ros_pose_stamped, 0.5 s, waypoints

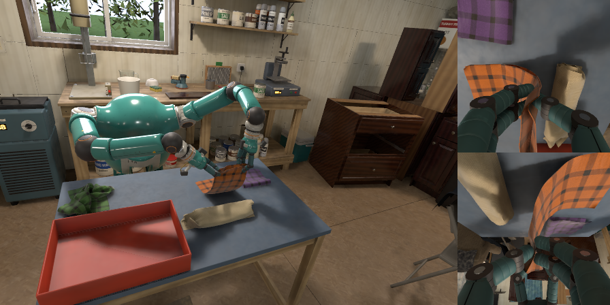R 552 243 151, 0 77 -64, -100 -4 -4, 0, tips 0 -9 144, 12 8 145, -12 6 144. L 549 366 147, 4 -11 -99, 100 3 4, 0, tips 0 5 143, 12 -7 145, -12 -8 145. Base. Camera 1330 -113 689, -79 40 -46, 40 91 11
right_pose: {position: {x: 0.5524, y: 0.2426, z: 0.1512}, orientation: {x: -0.658, y: 0.623, z: 0.292, w: 0.306}}
right_gripper: {position: 0.0000}
right_thumb: {thumb_x: 0.0000, thumb_y: -0.0086, thumb_z: 0.1435}
right_index: {index_x: 0.0115, index_y: 0.0084, index_z: 0.1455}
right_middle: {middle_x: -0.0115, middle_y: 0.0064, middle_z: 0.1443}
left_pose: {position: {x: 0.5488, y: 0.3658, z: 0.1467}, orientation: {x: 0.695, y: 0.717, z: -0.023, w: 0.052}}
left_gripper: {position: 0.0000}
left_thumb: {thumb_x: 0.0000, thumb_y: 0.0049, thumb_z: 0.1429}
left_index: {index_x: 0.0115, index_y: -0.0074, index_z: 0.1451}
left_middle: {middle_x: -0.0115, middle_y: -0.0075, middle_z: 0.1454}
base: {forward: 0.0000, left: 0.0000, turn_left: 0.000}

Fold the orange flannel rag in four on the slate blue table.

right_pose: {position: {x: 0.5350, y: 0.2392, z: 0.1318}, orientation: {x: -0.670, y: 0.625, z: 0.260, w: 0.303}}
right_thumb: {thumb_x: 0.0000, thumb_y: 0.0093, thumb_z: 0.1335}
right_index: {index_x: 0.0115, index_y: -0.0066, index_z: 0.1381}
right_middle: {middle_x: -0.0115, middle_y: -0.0058, middle_z: 0.1387}
left_pose: {position: {x: 0.5279, y: 0.3633, z: 0.1280}, orientation: {x: 0.694, y: 0.717, z: -0.008, w: 0.066}}
left_thumb: {thumb_x: 0.0000, thumb_y: -0.0113, thumb_z: 0.1335}
left_index: {index_x: 0.0115, index_y: 0.0062, index_z: 0.1387}
left_middle: {middle_x: -0.0115, middle_y: 0.0075, middle_z: 0.1383}
base: {forward: 0.0000, left: 0.0002, turn_left: 0.000}
